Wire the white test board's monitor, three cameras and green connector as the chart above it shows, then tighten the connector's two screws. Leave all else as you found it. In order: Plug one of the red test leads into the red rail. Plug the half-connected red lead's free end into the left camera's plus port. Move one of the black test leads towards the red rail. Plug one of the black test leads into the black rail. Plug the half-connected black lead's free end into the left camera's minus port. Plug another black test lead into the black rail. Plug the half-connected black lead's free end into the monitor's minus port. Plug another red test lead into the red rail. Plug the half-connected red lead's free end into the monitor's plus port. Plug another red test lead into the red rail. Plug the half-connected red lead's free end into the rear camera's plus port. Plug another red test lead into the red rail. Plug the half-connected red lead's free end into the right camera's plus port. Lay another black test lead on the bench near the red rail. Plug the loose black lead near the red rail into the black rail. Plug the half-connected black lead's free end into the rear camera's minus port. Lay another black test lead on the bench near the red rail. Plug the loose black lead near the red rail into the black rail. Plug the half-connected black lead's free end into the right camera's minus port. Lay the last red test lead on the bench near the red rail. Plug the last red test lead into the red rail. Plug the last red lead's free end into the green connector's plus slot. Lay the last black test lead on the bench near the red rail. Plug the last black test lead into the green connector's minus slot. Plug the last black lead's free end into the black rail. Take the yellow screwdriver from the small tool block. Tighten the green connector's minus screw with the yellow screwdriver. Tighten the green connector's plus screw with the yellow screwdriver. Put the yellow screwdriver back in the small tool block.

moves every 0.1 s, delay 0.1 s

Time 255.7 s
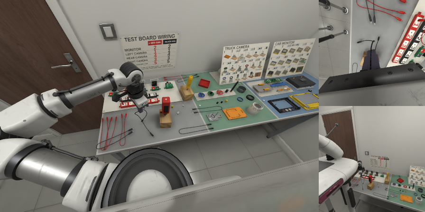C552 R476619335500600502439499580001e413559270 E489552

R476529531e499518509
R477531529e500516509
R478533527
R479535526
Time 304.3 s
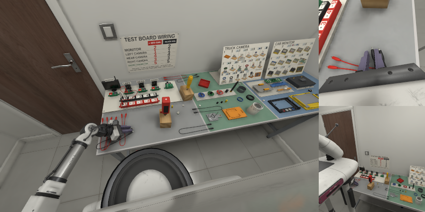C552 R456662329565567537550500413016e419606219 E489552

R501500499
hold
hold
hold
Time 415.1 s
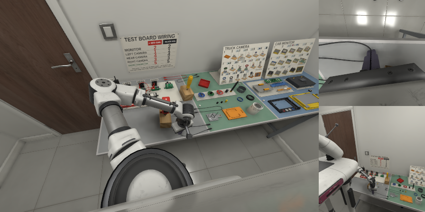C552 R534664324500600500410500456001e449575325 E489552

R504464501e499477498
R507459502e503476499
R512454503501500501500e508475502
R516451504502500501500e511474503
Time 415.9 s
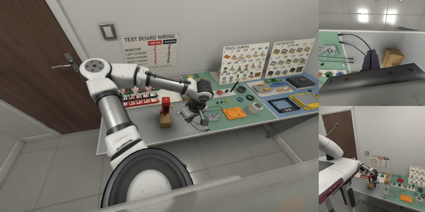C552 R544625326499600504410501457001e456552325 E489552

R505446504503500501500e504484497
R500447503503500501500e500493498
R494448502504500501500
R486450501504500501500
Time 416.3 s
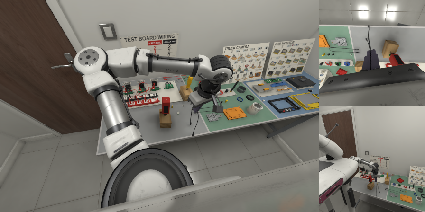C552 R546604327498600508410502457001e456548324 E489552

R474458498
R463468495501499500500
R455481493e460500467
R451492491e457506463
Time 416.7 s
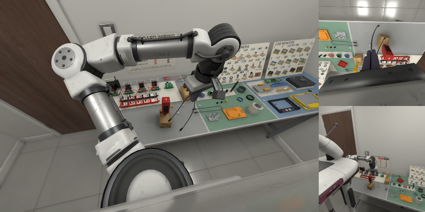C552 R535585326498599513410504457001e447543315 E489552

R450498490499500500500e458516463
R450499491e461516459
R449500493e462508448
R449501495500500501500e466502441
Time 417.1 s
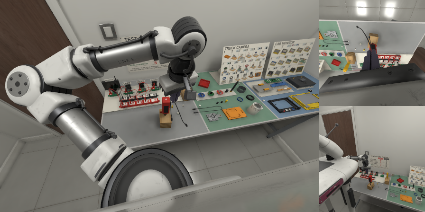C552 R514583322498599512410504457001e429548298 E489552

R450502496e473500439
R451502498501500501500e478506443
R452502500502500501500e483507444
R452503501502500501500e488503442
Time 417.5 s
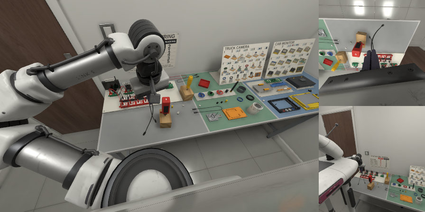C552 R492584320498599513410504457001e416550273 E489552

R452503501503500501500e492505445
R453503502503500501500e494511454
R453504503503500501500e499506456
R452504503502499501500e500508461
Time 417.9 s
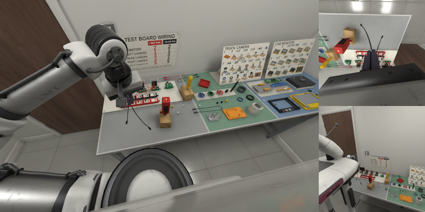C552 R471585321497599517410505457001e412554249 E489552

R452505503502499501500e499516470
R452506505502500501500e498521478
R451508508e499517485
R451509509
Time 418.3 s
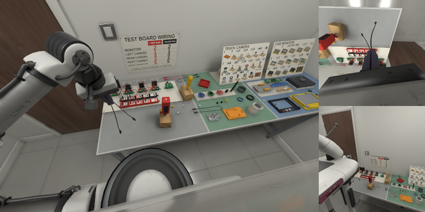C552 R450587322497598520410506457001e412560235 E489552

R452510510500499501500
R455512511
R467522511498499501500
R482533512497500500500e497513507
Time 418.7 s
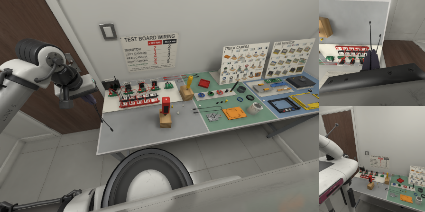C552 R429592326497598520410506457001e411567233 E489552

R502538512496500499500e497512513
R519538512495500500500e497509519
R530535514496500500500e497509525
R536529517497500499500e497506528
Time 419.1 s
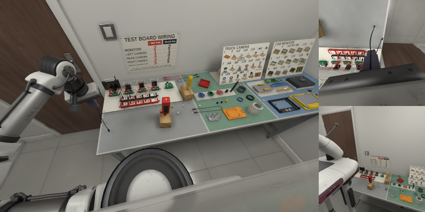C552 R428607331497599514410504456001e410571238 E489552

R539527518498500499500
R539528519498500500500
R539528519497500499500
R538529518497500499500
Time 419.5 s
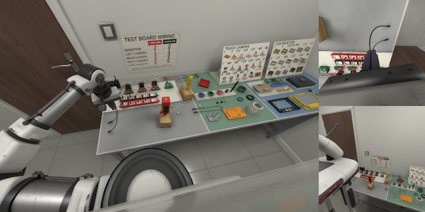C552 R444620339498599510410502456001e409575252 E489552

R536531517498500499500e505511536
R534533516498500499500e508511537
R532535515497500499500e508515534
R531537515497500499500e510517534
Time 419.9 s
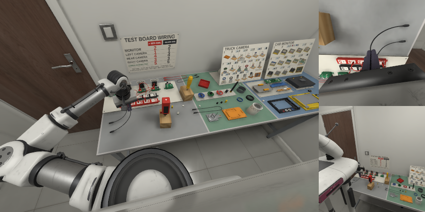C552 R460634347499600506410502456001e411581269 E489552

R529537514497500499500e512521532
R527536512e515528529
R522534510499500500500
R517531508499500500500
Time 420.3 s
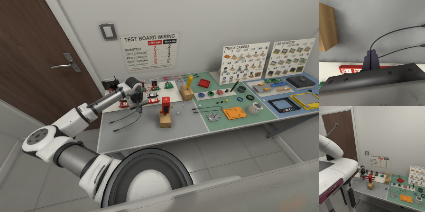C552 R473650353500600501410500456001e416590282 E489552

R511525505
R507519503
R504512501
R501506501
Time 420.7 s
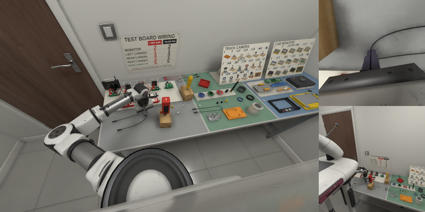C552 R478661356500600500410500455001e420597287 E489552

hold
hold
R500500500
hold
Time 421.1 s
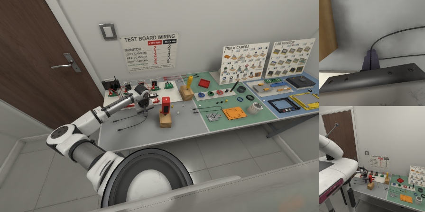C552 R478663356500600500410500455001e420598288 E489552

R500500500500500500521
hold
hold
hold
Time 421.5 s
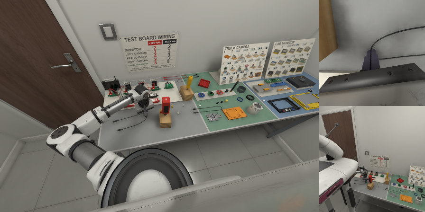C552 R478663356500600500410500455001e420598288 E489552

hold
hold
hold
hold
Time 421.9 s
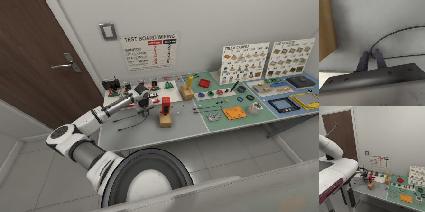C552 R478663356500600500410500455022e420598288 E489552

R500489500
R500475500
R499462500500501500500e496481501
R497457500498503499500e496476502
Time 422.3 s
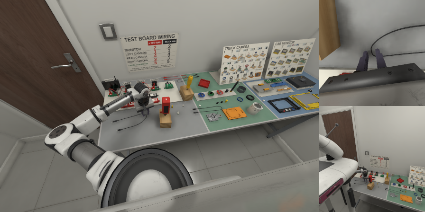C552 R478658356500600500410500455022e420596288 E489552

R490468498494511498500e497480501
R482483496490520497500
R478492495488524497500
R478496495488525498500
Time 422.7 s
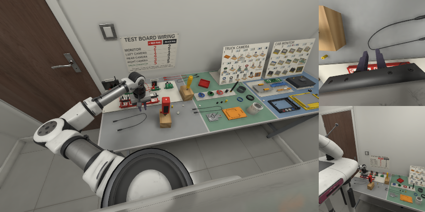C552 R474644355502600492404500471022e418588288 E489552

R478498495488525499500e502488507
R478498494488525500500e503475510
R478498494488525502500e505466514
R478499495488525503500e508466515
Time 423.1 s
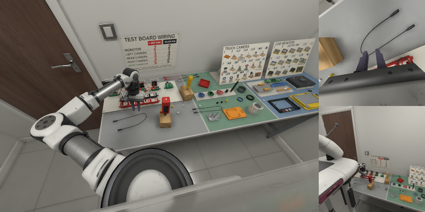C552 R465643353498597474400500509022e419582291 E489552

R478501495488525504500e511465516
R477501495489525505500e512472516
R477501496489525506500e513474515
R478503495490525507500e512479513
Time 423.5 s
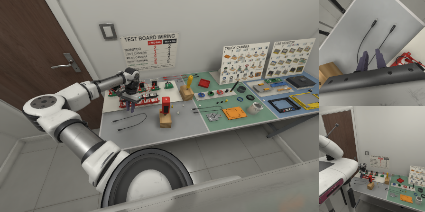C552 R455642350480590461411500545022e423567297 E489552

R478504495491524508500e509489510
R478505496492524509500e506492506
R479505496492525509500
R479505496493525510500
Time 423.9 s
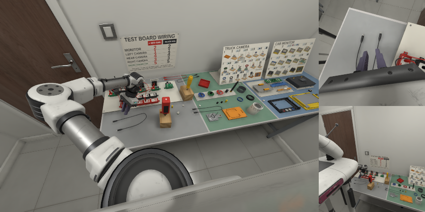C552 R445644348456581461434500575022e427561302 E489552

R481506496495523510500
R484507497496520509500
R489511498497514506500
R493514499499508503500
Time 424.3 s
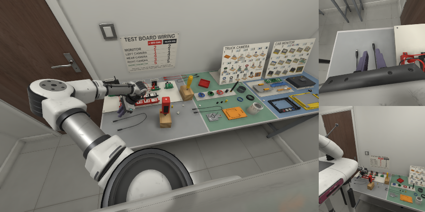C552 R437647347433569474463500593022e428559303 E489552

R497510499
hold
R500500500500500500500
R500500500
R499501500
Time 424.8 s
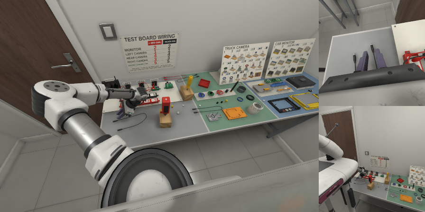C552 R435651347429567478470500595022e428560303 E489552

R494504498500499500500
R487508495500497500500e497503497
R483513494500496500500e496504496
R483515495500497500500
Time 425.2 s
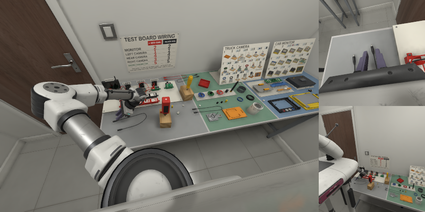C552 R432653345430567476468500595022e427561302 E489552

R488516496500498500500
R494514498
R497510499
R500506500
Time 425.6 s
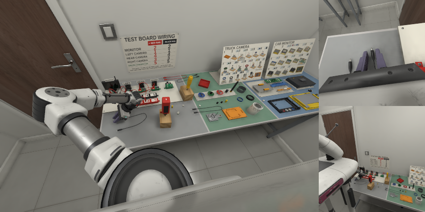C552 R427659344431567474464500593022e426565301 E489552

R500504500
R500504500
hold
hold
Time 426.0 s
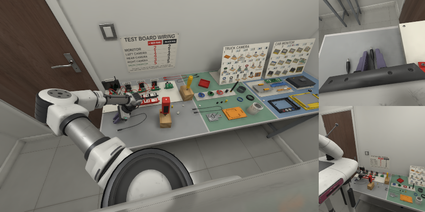C552 R426662344430567474465500594022e426567302 E489552

R500501500500500500478
R500500501
hold
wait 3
R500500500
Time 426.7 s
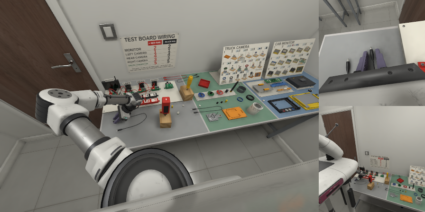C552 R427661344430567474465500593022e426567302 E489552

hold
hold
R500488500500499499500
R500474500501498498500
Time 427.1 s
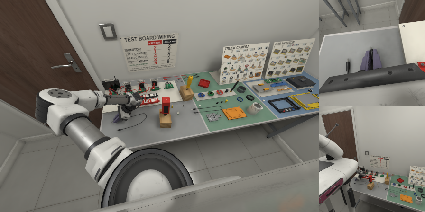C552 R427661344430567474465500594008e426567302 E489552

R500462500503495493500e493472481
R501455501505491488500e490469472
R507458508508487483500e490477472
R514466516510484481500e492488478
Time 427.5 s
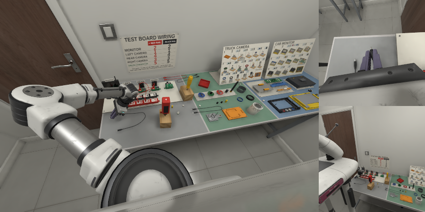C552 R427644345443577472455499590008e422554291 E489552

R521476524512483480500e494498487
R527484529514483481500
R529487531515484482500
R529489531516484483500
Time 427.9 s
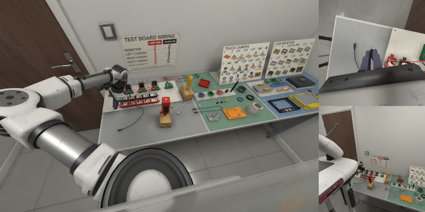C552 R436634354471593477437499577008e420554287 E489552

R528490532518484483500
R528492532519484484500e494511492
R529494532519483486500
R530497533520483487500
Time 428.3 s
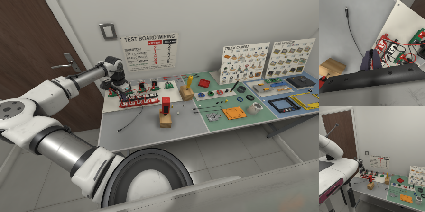C552 R448630368499600499420500560008e418560285 E489552

R530500533521484488500
R530503533522484490500e495517494
R530504533523484492500e498514499
R530505532523484493500
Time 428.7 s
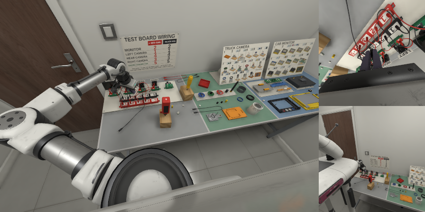C552 R461629382512595530407500537008e416567283 E489552

R529509530524485494500
R526514526523485495500
R517525515518489496500
R507534505513493498500
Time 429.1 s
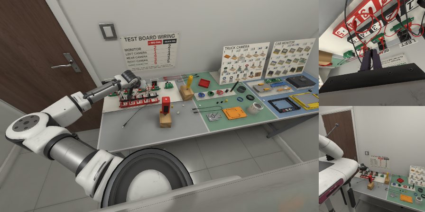C552 R472633395508578562401500514008e416577285 E489552

R503533500507496500500e502536495
R502526499e503518500
R501515499
R500505500
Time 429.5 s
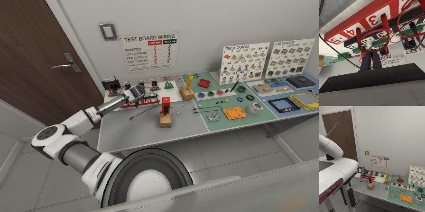C552 R474646397505570572400500506008e417592284 E489552

hold
hold
R499504500
R499508500
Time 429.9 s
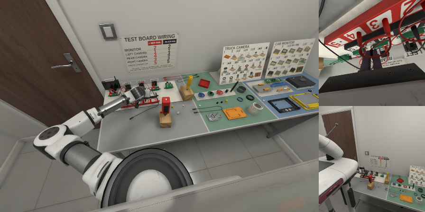C552 R474647397504570572400500506008e417592284 E489552

R499508499
R500506499
R500505500
R500504500
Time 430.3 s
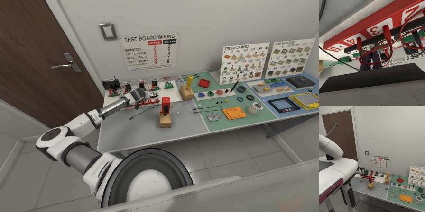C552 R474650396504570572400500506008e417595283 E489552

hold
hold
R500502501
hold
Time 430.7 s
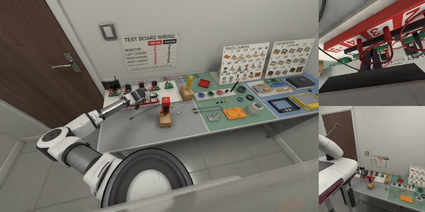C552 R473651397504570572400500506008e417595283 E489552

hold
R500504501
R500505500
R500506500
R500508501
R500508501
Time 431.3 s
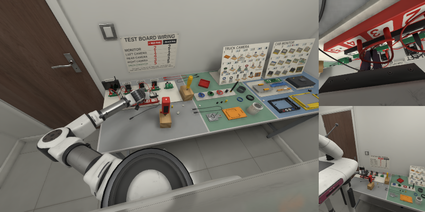C552 R473651397504569572400500506008e417596283 E489552

R500509501
R500510501
R500511501
hold
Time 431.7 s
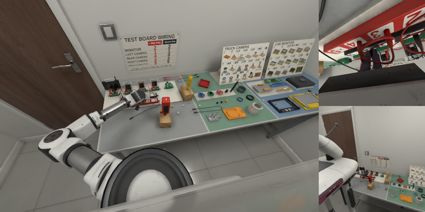C552 R473652397504569573400500506008e418597283 E489552

hold
hold
R500502501
R500498501
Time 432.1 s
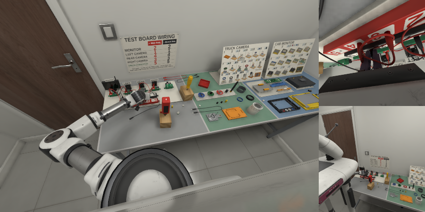C552 R473653397504569572400500506008e418597283 E489552

hold
R500497500
hold
hold
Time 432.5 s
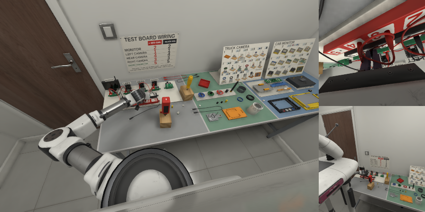C552 R473653396504570571400500506008e418596283 E489552

R500498500501500500511
R500499500
hold
hold
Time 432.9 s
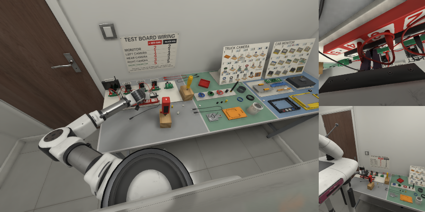C552 R473653396504570571400500506009e418596283 E489552

hold
hold
hold
hold
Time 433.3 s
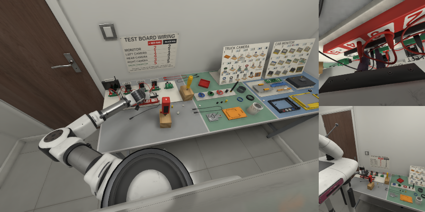C552 R473653397504570572400500506019e418597283 E489552

hold
R500501500
hold
hold
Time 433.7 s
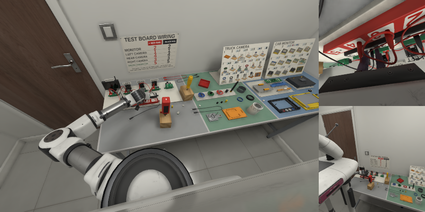C552 R473653397504570572400500506019e418597283 E489552

hold
R499491493e496492495
R498480486e492484489
R498467482e490478485
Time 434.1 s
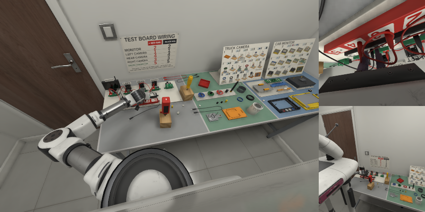C552 R473650394504570571400500506019e416593281 E489552

R498457482500500500503e490470485
R498453485497502500500
R496455487492505500500
R492471484485509502500
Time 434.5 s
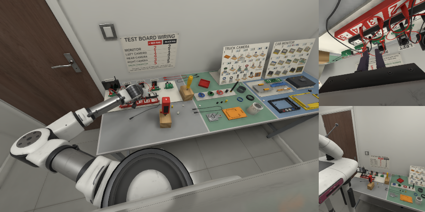C552 R473634388505571570400500508019e413583277 E489552

R490487480479512504500
R490495478476514505500
R491497477476514506500
R491499476477514507500
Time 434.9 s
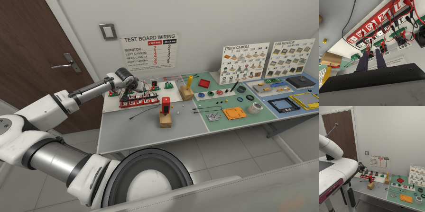C552 R469626379511588547403499524022e414563277 E489552

R490501476477515508500
R490503476477515510500
R490505476477514512500
R490507477478514513500
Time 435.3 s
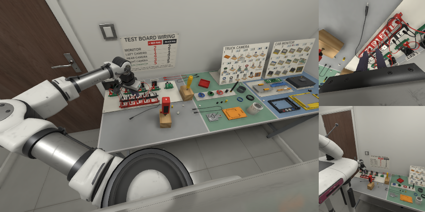C552 R465626369506599513411500545022e418556283 E489552

R490508477479514514500
R490510479480514515500
R491514481481514516500e520493529
R493520486482514517500
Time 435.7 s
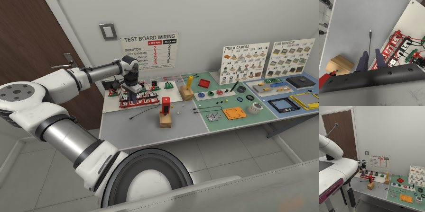C552 R461629359485597482422499563022e424553294 E489552

R496526492483514517500
R498534496486512515500
R499538499490510512500
R500533500494506507500e515519521
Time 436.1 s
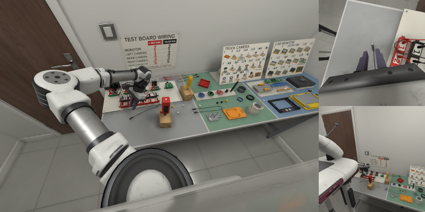C552 R459641354458584465436500577022e434556308 E489552

R500524500498502503500
R500512500
hold
hold
